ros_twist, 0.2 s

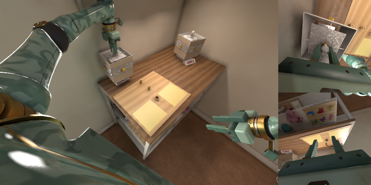R 424 -145 167, 18 55 -81, -94 33 1, 46. L 571 477 246, 0 1 -100, -32 -95 -1, 26. Base. Camera 125 39 570, 55 32 -77, 50 -87 0

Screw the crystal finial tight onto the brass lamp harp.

right_twist: {linear: {x: 0.000, y: 0.000, z: 0.000}, angular: {x: 0.00, y: 0.00, z: 0.00}}
right_gripper: {position: 0.046}
left_twist: {linear: {x: 0.000, y: 0.000, z: -0.016}, angular: {x: 0.00, y: 0.00, z: 0.00}}
left_gripper: {position: 0.000}
cmd_vel: {linear: {x: 0.000, y: 0.000}, angular: {z: 0.00}}
